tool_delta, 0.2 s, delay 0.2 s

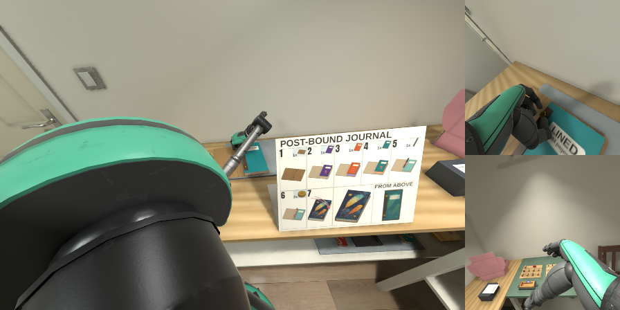R 513 -35 -268, 34 60 73, 94 -24 -24, 96, tips 15 -12 123, 21 106 124, 4 106 125, -13 107 122, -28 104 102. L 1 506 633, 0 99 16, 92 6 -38, 10, tips 18 -29 106, 18 -65 108, 7 -43 74, -10 -40 66, -22 -39 59. Base. Head 58 38. Camera 532, -5 65 75, 100 8 0

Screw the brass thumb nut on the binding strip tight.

R500499499500500500500 L499500500500499497501t500500500i500501500m500500500r500500500l500500500 B500500500 E499500
